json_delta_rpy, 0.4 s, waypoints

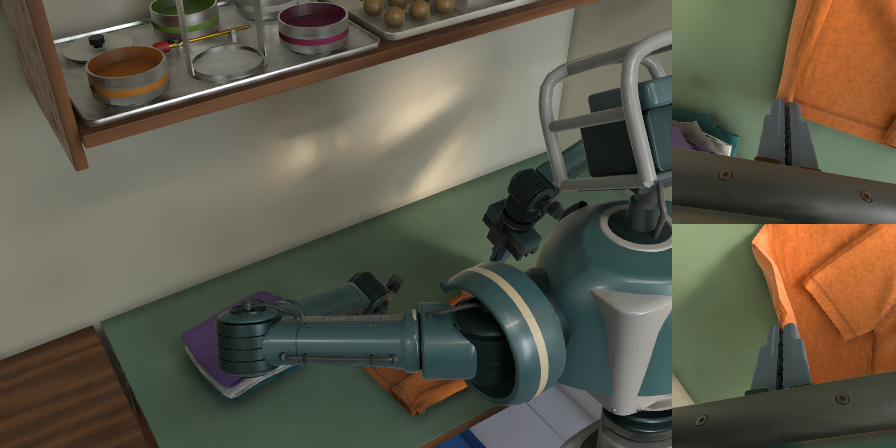R 400 -120 121, 29 0 -96, -96 0 -29, 2. L 411 198 47, 34 -13 -93, -94 -9 -33, 2. Base. Camera -451 717 1075, 70 -39 -59, -51 -86 -4

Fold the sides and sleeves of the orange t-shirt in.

{"right": {"position": {"x": -45.0, "y": 0.1, "z": -18.5}, "rotation": {"roll": -0.3, "pitch": -4.5, "yaw": 0.1}, "grip": 0.00}, "left": {"position": {"x": -11.8, "y": 0.5, "z": -3.7}, "rotation": {"roll": -1.9, "pitch": -5.3, "yaw": 0.2}, "grip": 0.03}, "base": {"forward": 0.1, "left": 0.0, "turn_left": 0.0}}
